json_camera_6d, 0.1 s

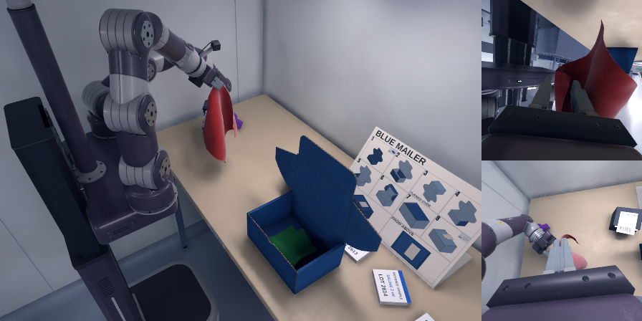R -77 -256 1171, 45 22 87, 67 56 -49, 2. L -114 -124 1333, -17 83 -54, 98 10 -15, 38. Base. Camera 951, -3 -75 -66
{"right": {"position": [-0.077, -0.256, 1.171], "rotation": [0.591, -0.800, -0.104, 0.671, 0.559, -0.487], "gripper": 0.002}, "left": {"position": [-0.114, -0.124, 1.333], "rotation": [0.068, 0.555, 0.829, 0.983, 0.104, -0.150], "gripper": 0.038}, "base": [0.000, 0.000, 0.000]}

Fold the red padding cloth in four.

{"right": {"position": [-0.077, -0.256, 1.171], "rotation": [0.590, -0.801, -0.104, 0.672, 0.558, -0.487], "gripper": 0.000}, "left": {"position": [-0.116, -0.107, 1.321], "rotation": [0.069, 0.554, 0.830, 0.983, 0.103, -0.150], "gripper": 0.038}, "base": [0.000, 0.000, 0.000]}
